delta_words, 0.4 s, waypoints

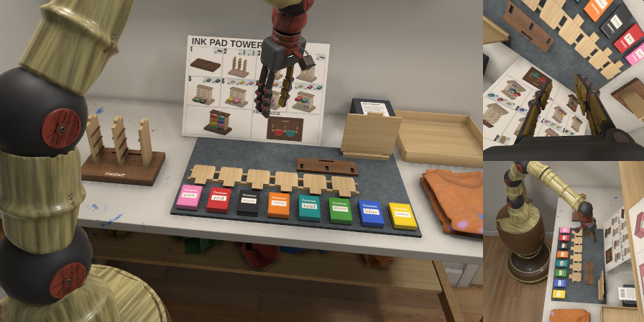R 92 469 915, -7 98 19, -81 6 -58, 52. Base. Camera 662, 1 58 82, 100 -3 0

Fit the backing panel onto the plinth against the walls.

R right 152 up 1 away 14 tipaway 4 cw 22 tipleft 3
